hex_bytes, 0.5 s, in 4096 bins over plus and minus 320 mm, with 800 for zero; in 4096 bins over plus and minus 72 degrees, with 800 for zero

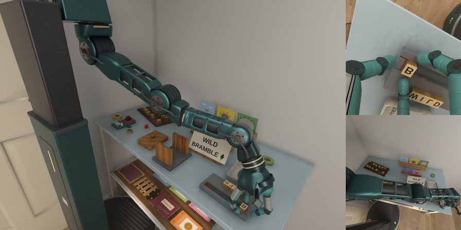R 241 501 395, 0 100 -1, -65 0 76, 41, tips 0 -22 152, 28 16 152, -28 16 152. Camera 538, 1 42 91, 100 -2 0

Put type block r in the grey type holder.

6578E36CD7B18327A9CAC8008008007CD7E37FF82F7DF7FE
